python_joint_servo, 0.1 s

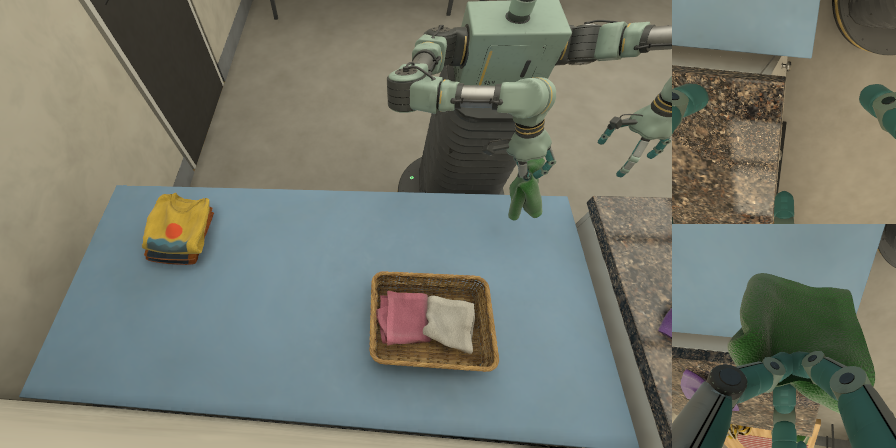R joints 108 23 -84 95 -106 98 75, 511 -8 1054, 16 30 -94, -86 50 2, 4, tips 0 1 146, 3 9 148, -17 10 143. L joints 133 50 -114 114 -99 106 -121, 428 260 1045, 7 0 -100, -82 -57 -6, 120, tips 0 68 146, 59 -34 146, -59 -34 146. Torso joints 279. Base. Camera 1113 -409 1835, -49 -10 -87, -8 99 -7
right.servo_j([1.887, 0.407, -1.466, 1.663, -1.855, 1.710, 1.309])
right.gripper.move(0.004)
right.move_thumb(0.000, 0.001, 0.146)
right.move_index(0.003, 0.009, 0.148)
right.move_middle(-0.017, 0.010, 0.143)
left.servo_j([2.326, 0.876, -1.988, 1.986, -1.722, 1.842, -2.111])
left.gripper.move(0.120)
left.move_thumb(0.000, 0.068, 0.146)
left.move_index(0.059, -0.034, 0.146)
left.move_middle(-0.059, -0.034, 0.146)
torso.move(0.279)
base.move(0.000, 0.000, 0.000)

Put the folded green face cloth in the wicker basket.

right.servo_j([1.899, 0.408, -1.468, 1.653, -1.852, 1.718, 1.296])
right.gripper.move(0.038)
right.move_thumb(0.000, 0.030, 0.122)
right.move_index(-0.033, -0.019, 0.106)
right.move_middle(0.011, -0.006, 0.122)
left.servo_j([2.328, 0.882, -1.987, 1.996, -1.720, 1.845, -2.101])
left.move_thumb(0.000, 0.068, 0.147)
left.move_index(0.059, -0.034, 0.147)
left.move_middle(-0.059, -0.034, 0.147)
